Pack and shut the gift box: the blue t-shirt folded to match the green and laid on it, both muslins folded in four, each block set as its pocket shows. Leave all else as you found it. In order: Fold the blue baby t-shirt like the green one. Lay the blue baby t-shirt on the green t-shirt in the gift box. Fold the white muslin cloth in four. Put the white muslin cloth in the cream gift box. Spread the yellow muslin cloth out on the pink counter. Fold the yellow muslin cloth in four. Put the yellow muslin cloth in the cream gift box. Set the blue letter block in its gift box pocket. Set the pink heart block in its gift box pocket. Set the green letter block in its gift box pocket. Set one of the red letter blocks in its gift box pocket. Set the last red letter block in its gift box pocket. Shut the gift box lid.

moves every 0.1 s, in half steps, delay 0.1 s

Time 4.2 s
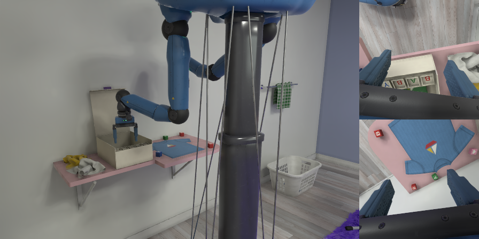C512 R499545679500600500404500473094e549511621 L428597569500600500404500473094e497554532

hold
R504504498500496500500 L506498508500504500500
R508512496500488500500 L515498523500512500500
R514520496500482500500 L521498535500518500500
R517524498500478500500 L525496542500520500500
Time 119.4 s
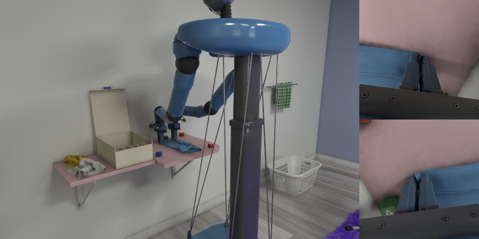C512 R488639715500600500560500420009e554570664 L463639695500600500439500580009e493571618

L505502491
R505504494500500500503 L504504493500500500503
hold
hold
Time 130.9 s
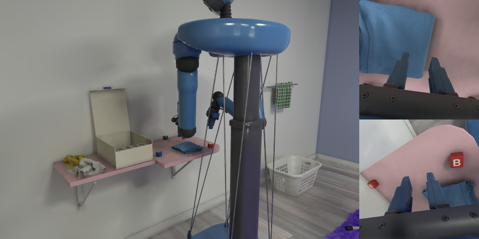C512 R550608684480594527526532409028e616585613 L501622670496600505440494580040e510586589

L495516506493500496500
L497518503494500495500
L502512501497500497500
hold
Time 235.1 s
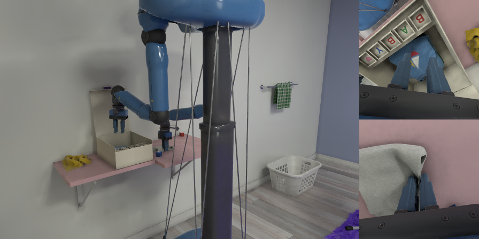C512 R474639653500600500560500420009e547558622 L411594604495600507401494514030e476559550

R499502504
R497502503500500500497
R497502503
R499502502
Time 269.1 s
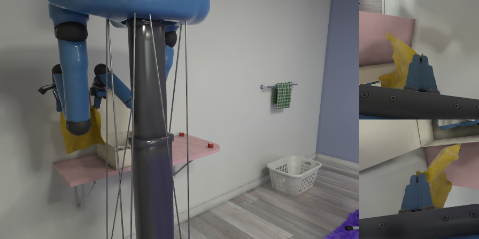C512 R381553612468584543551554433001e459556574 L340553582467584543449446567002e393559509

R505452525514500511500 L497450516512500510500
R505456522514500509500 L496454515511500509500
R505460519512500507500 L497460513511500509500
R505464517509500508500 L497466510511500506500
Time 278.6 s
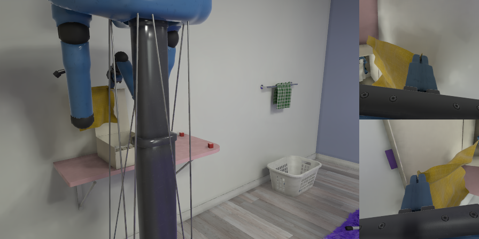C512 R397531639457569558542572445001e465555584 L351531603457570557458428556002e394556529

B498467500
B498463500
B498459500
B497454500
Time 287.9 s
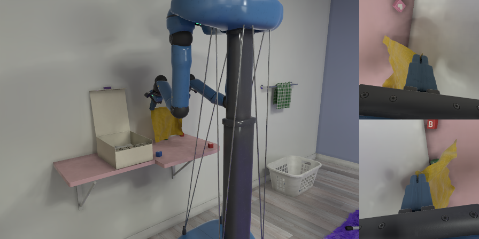C512 R498574712467584543551554433001e581559647 L452574677467584543449446567002e501559582

R522516474 L522516474497500497500
R520518475497500497500 L520518475497500497500
R520518475497500497500 L520520472497500497500
R522518474497500497500 L520518472497500497500
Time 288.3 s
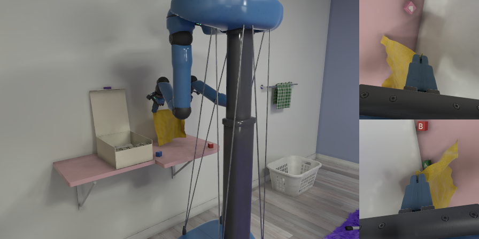C512 R502578707468586541552552432001e586559643 L456578671469586541448448568002e504559577

R521520471497500497500 L520518472496500499500
R521520471495500496500 L520520472496500499500
R522522474495500496500 L522522474495500496500
R522524474495500496500 L522524474495500496500
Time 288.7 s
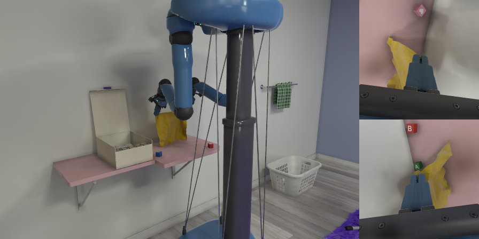C512 R507582701470588538553548430001e592559640 L460582666471587539447451570002e506559571

R520524472495500496500 L520526472495500496500
R520526472495500496500 L521526471495500496500
R520528472495500496500 L521528471495500496500
R523530472495500496500 L521530471494500495500
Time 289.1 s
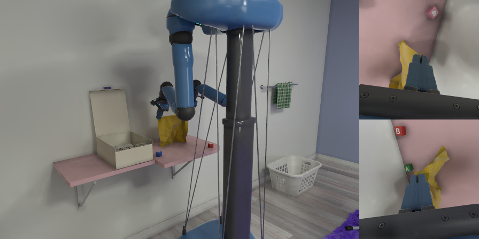C512 R511587696473590535554544429001e597559638 L464587660473590536446455571002e508558565

R523530472494500495500 L522530474494500495500
R520532472494500495500 L522532474493500496500
R519532474494500495500 L520532475494500498500
R520530475494500495500 L519530474495500496500
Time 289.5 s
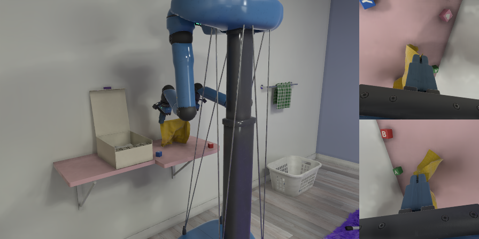C512 R515594690476592531556539427001e601558636 L469594655476592531445460573002e509557560

R520530475494500495500 L519530474494500495500
R520530472494500495500 L520530475494500495500
R519530474494500495500 L522532474494500495500
R520532475494500495500 L522532474494500495500
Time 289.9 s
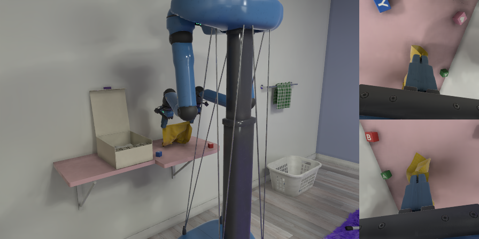C512 R519600685479594527557534425001e605558635 L473600650479594527443466575002e511556556

R520532475494500495500 L519532474492500494500
R519530474494500495500 L517530476492500494500
R516528477494500495500 L516528477493498496500
R516526480494500495500 L516526480494500498500
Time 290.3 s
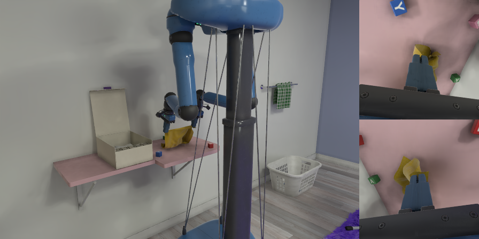C512 R523607680483596522558528424001e608557634 L476607645483596522442472576002e511556553

R514522483495500496500 L514522483495500496500
R510518485497500497500 L511518486495500496500
R506510489 L508510491
R504504495 L504504495
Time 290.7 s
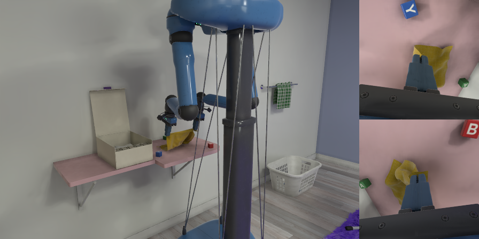C512 R525610677485597520559525423001e610557633 L478610642485597519441476577002e511555551

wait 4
R503502497
hold
R503502497
R503502497
hold
R503504497 L503502497
R506510489 L505508491
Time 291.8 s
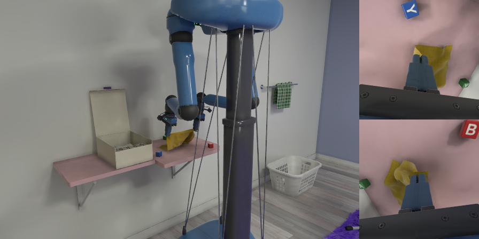C512 R525610677485597520559525423001e610557633 L478610642485597519441476577002e511555551

R507516482 L507516482
R509520476 L509522476
R510524472 L510524472
R511526470 L511526470
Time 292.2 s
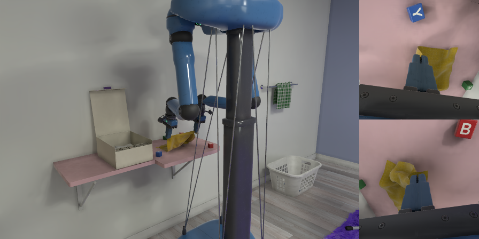C512 R526614673485597520559525423001e613556634 L480614638485597519441476577002e512554547

R511528470 L513530469
R513530469498500499500 L511530470
R514530470 L513528472
R514528473 L514528473
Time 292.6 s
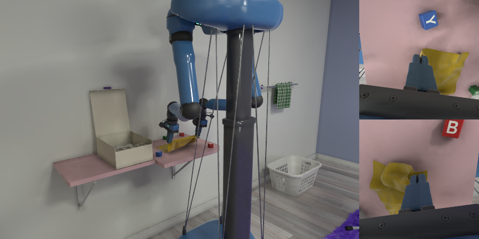C512 R529620667485597519559524423001e617555635 L482620632485597519441476577002e513552542

R515526476 L515528476
R513524477 L515526479
R515526479 L515524479
R515526479 L515524481
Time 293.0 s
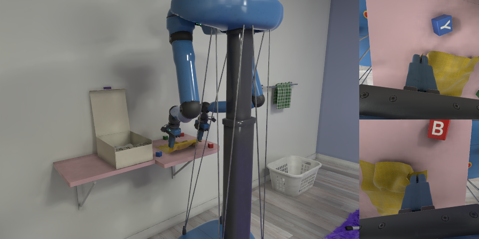C512 R531626663485597519559524423001e620554637 L485626627485597519441476577002e513550538

R515526479 L515526481
R516528480498500499500 L516528480498500499500
R515526481 L515526481
R514524480498500499500 L514524483
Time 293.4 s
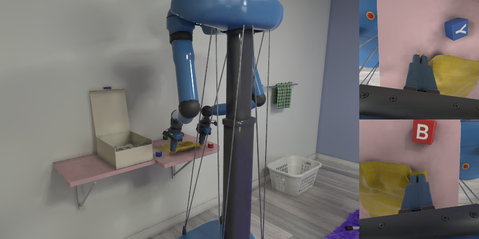C512 R534631659485597519559524423001e622553639 L488631624486597519441476577002e511549535

R512524482 L514522483498500499500
R513522485498500499500 L514522483
R513518485497500497500 L513518485498500499500
R510514485 L510514488496500499500
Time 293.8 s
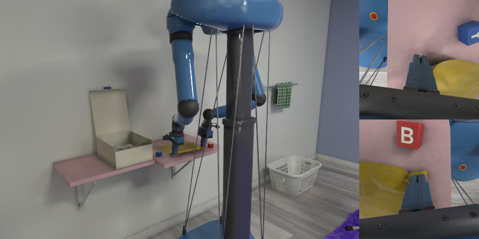C512 R537636656486597517559522422001e622553640 L490635620487597518441477578002e510548534

R509510486497500497510 L509510489496500499510
R509506489497500497507 L509506492497500497507
R508504491495500496511 L509504492495500496511
R506502492495500493500 L506504492494500495500
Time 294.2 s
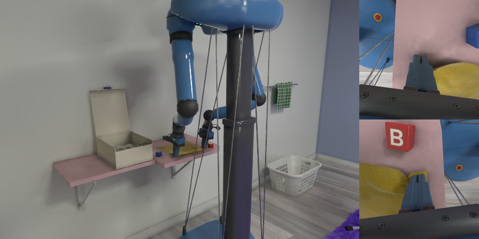C512 R538637654488598515560519422005e623553640 L491637619489598515441481578012e510548534

R502502494494500495515 L507502495494500495508
R501502493494500495500 L505502497494500495500
R504502493492500494507 L505502497494500495506
R504502493492500494500 L507502495493500496500
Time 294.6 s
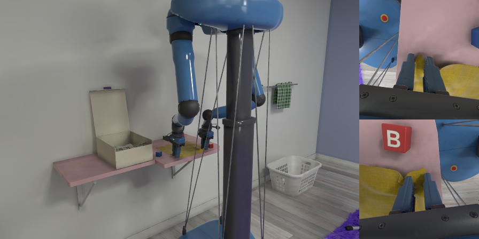C512 R539637653492599510560512421025e621554639 L492637618493599510440487579026e511549536

R505502491494500495500 L508502494493500496500
R507502488495500496500 L508502491494500495500
R510502488495500496500 L510502488495500496500
R510502485495500496500 L513502487495500496500
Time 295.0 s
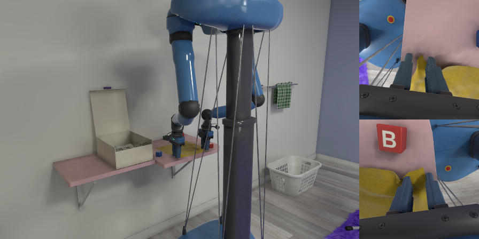C512 R540637652496600505561507421025e620554638 L493637616496600506440493580026e512550537

R510500485497500497503 L513500487495500496503
R509500486497500497500 L510500488
R506498489 L508500491498498499500
R504490493 L505490497
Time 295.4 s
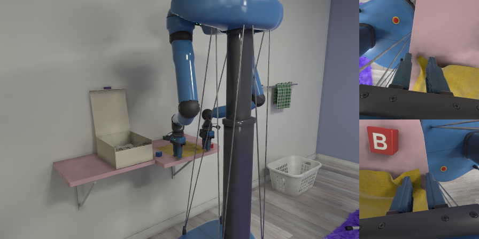C512 R541637649498600503561504421028e621554639 L495637614498600503439496579029e511549536

R503480497502500501500 L503478500502500501500
R500468500503500503500 L502468501
R497458500 L502460501503500503500
R497460500503500503500 L500460503503500503500
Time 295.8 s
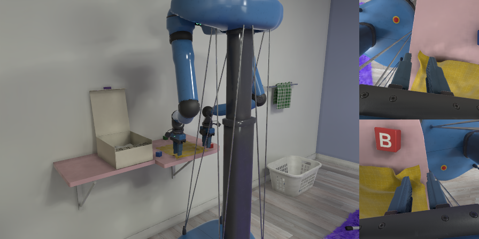C512 R541630650496600504561506421028e623553639 L494629615497600505439494579029e511548534

R500468500 L500468500
R501482498 L502482501502500501500
hold
hold
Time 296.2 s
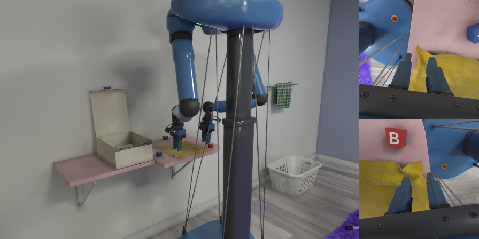C512 R541625650496600505561507421028e624552639 L494625615496600506440493579029e511547532

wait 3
R499502494 L505504497
L507504498
R501502496
hold
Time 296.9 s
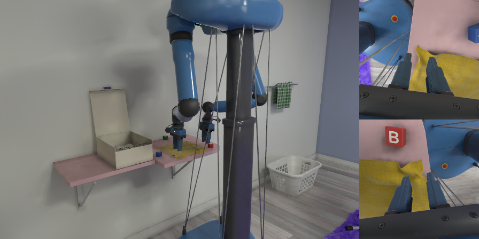C512 R541625650496600505561507421028e624553639 L495625615496600506439493579029e511547532

hold
R503510497500500500503 L503510500498500499503
R504520498498500499500 L503520503497500497500
R503526500497500497500 L503526505497500497500
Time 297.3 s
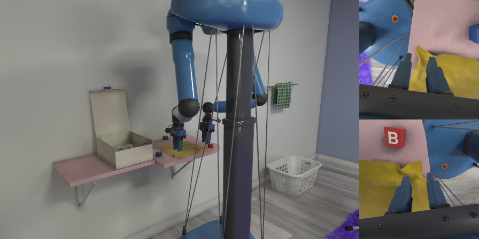C512 R541627650496600505561506421028e624553639 L495627615497600504439494579029e511548534

R503530503495500496504 L502530504495500496504
R504532501495500496500 L501532506494500498500
R503530500495502496500 L501532506496500499500
R503526500 L503528503497500497500
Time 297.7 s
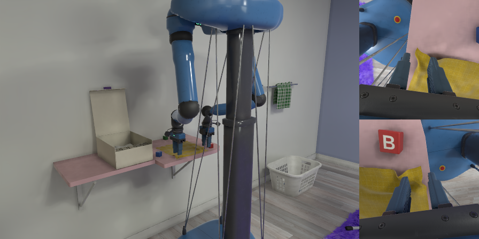C512 R542633651499600501560501420032e620554637 L494633617499600501439498580033e511551539

R503524500498500499500 L504524501
R503520497 L503520500
R503516497 L503516500500500500500
R500514497 L501514498
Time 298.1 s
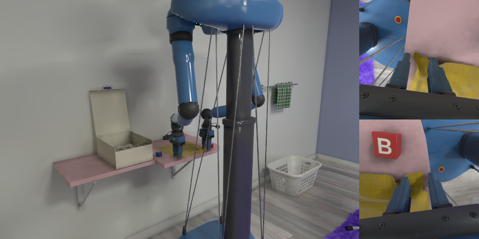C512 R542638651500600500560500420032e619554637 L494638617500600500439500580033e511552541

R500514497 L501514498
R500510497 L503510500
R503508497 L503506500
hold
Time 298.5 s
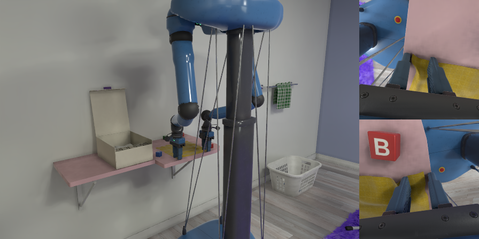C512 R542640651500600500560500420032e618554637 L494640617500600500439500580032e511552542

R503504497 L503504497
R503504497501500498496 L503504497500500500497
hold
hold
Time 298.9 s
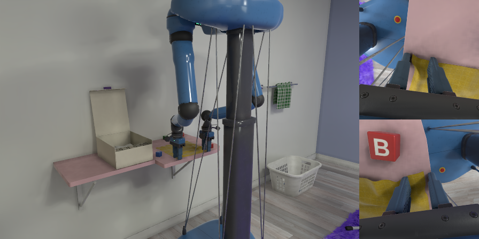C512 R542640651500600501560501420032e618554637 L494640617500600500439500580033e511552542

hold
R501504496500500500496 L503504497500500500492
hold
R503504497
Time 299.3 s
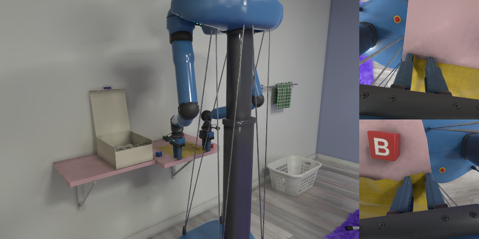C512 R542640651500600501560501420025e618554637 L494640617500600501439499580025e511552541

hold
R501504498498500499495 L501504498497500500496
hold
R501504498500500500497 L503504500500500500496
R500504500 L502504501
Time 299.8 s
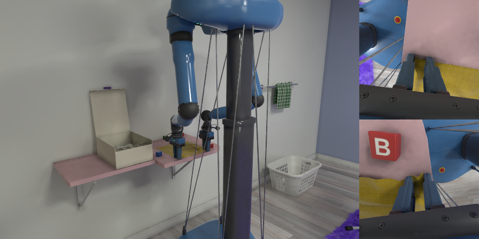C512 R542640652500600500560500420017e618555637 L494640617500600500439500580017e511552542

R500504500500500500495 L500504500500500500495
R499504502 L499504502
R500504500500500500497 L499504502500500500497
R500504500 L500504503
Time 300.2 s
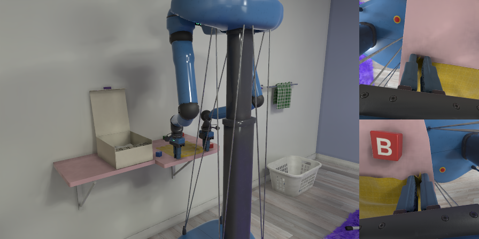C512 R541640652499600501560501420007e618555636 L494640618500600500439500580009e511552542

R500504500500500500497 L500504503500500500497
R497504500
R497504500501500498497 L500506500497500500497
L499504502
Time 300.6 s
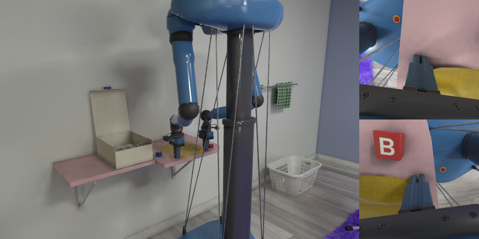C512 R541640653500600501560501420002e617555636 L493640619500600500439500580002e511553543

R500504500500500500500 L499504502500500500500
hold
R500504500
hold
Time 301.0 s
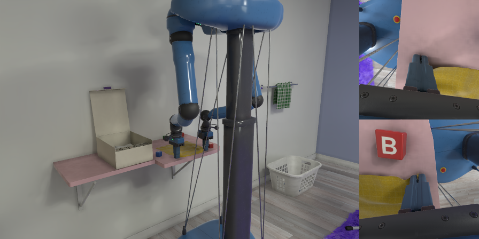C512 R540640653500600501560501420002e617555636 L493640619500600500439500580002e511553544

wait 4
R501496498 L500498500502500501500
R500490500502500501500 L500490500503500503500
R500484500503500503500 L502484501503500503500
R501480498505500504500 L502480501505500504500
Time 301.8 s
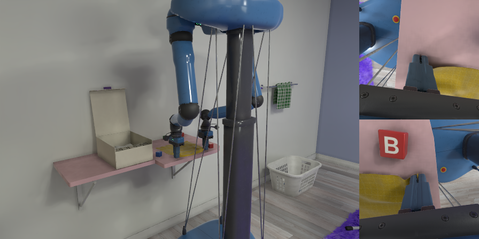C512 R540638654499600501560501420002e618555636 L493638619499600501439499580002e511552542

R500478500505500504500 L502478501505500504500
R499478502505500504500 L500476503505500504500
R497476503 L498474506
R495474506503500503500 L495474506503500503500
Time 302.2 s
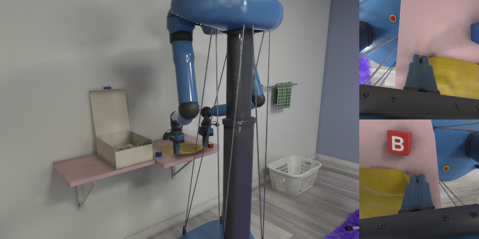C512 R540633655496600504560506420002e620554636 L492632620497600504440495579002e511551540

R493472512505502504500 L491472511505500504500
R492470516506502502500 L490472515
R490470518 L489472517503502503500
R488472521503502503500 L486472520503502503500
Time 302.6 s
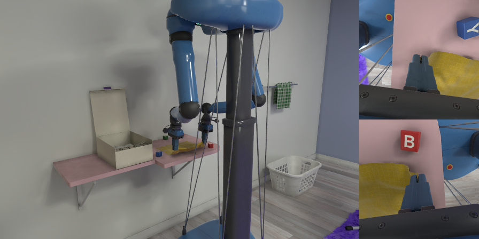C512 R538626658495600507560509420002e620554635 L490626623495600507440492579002e512551541

R487476523 L484474523
R487480523 L484480523500502503500
R487484525 L484484523
R486486527 L483486524
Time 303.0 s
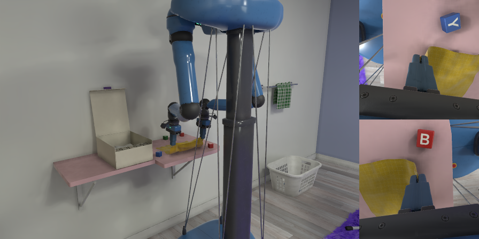C512 R535620664494599508559510420002e616555633 L486620628493599508441490580002e513553545

R486488527500502500500 L481488526
R484490529 L482490529498502499500
R482490532498502499500 L480492530
R482492532 L480492530498502499500
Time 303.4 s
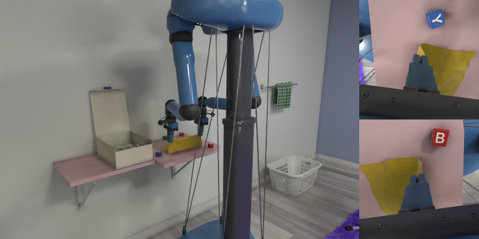C512 R532617670494600508558510419002e610557633 L482617635494600507442491581002e512556553

R482496532500502497500 L479494529497500497500
R482498529498502496500 L479498529497500497500
R482502529497500497500 L480504530496502499500
R482510529495500496500 L480510530494502498500
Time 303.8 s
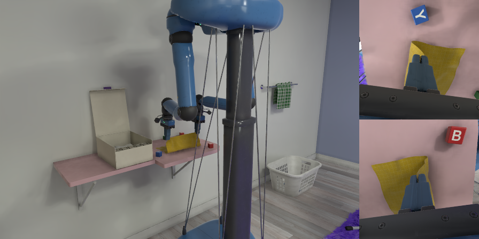C512 R527616678496600506557507418002e601558635 L477616642496600505442494581002e509558563

R480516530492500494500 L479516529494500495500
R479522532491500492500 L479522529492500494500
R480526530491502492500 L479526529489500494500
R482528529492502491500 L480528530488500493500
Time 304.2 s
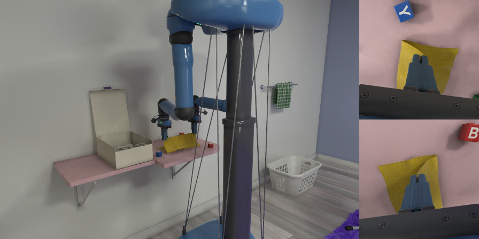C512 R522620685501600499557499418002e590559641 L472620649500600499443501582002e505559575

R483528527492500491500 L482526529489500491500
R484526526491500492500 L483524524491500492500
R488520521492500494500 L486522520492500494500
R490516515494500495500 L490518515493500496500
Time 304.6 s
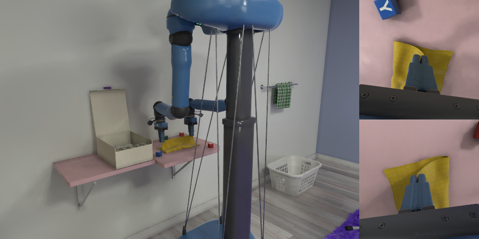C512 R518626691507599492556489418002e580558648 L468626655507599491443511581002e499558587

R495510506 L495508506
L498502499
hold
hold
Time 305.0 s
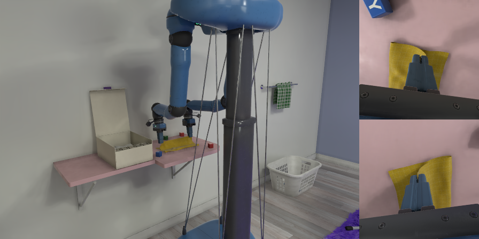C512 R517628693508599490556487419002e578558650 L467627657508599489443514581002e498558589

R500506503498500499500 L499506502498500499500
R496514507495500496500 L496514507497500497500
R492518509494500495500 L493520512495500496500
R491520511494500495500 L490522512494500495500
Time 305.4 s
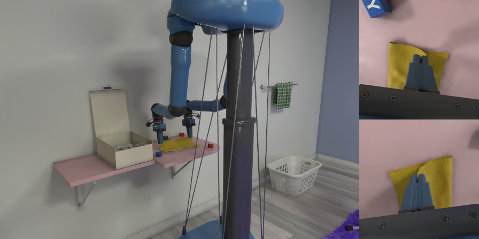C512 R516629694510599487556484419002e575557653 L466629658509599487443516581002e496557593

R493522512494500495500 L490522512494500495500
R494522511494500495500 L493520512494500495500
R492520509495500496500 L493520512494500495500
R492518509495500496500 L493518512495500496500
